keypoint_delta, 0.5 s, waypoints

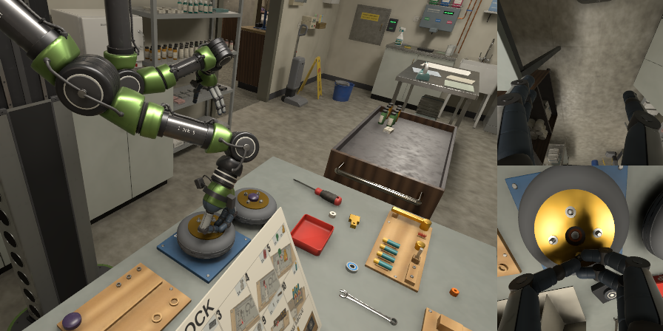R -13 573 631, 3 100 2, 60 -4 80, 0, tips 0 -8 128, 12 10 132, -12 1 127. L -110 455 1229, 9 99 10, -79 1 61, 126, tips 0 75 145, 12 -74 147, -12 -74 147. Base. Camera 648, 6 50 86, 99 -12 0

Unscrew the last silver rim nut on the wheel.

R502500508515500495469502497t500514492i500483488m500496498 L500500500 B500500500
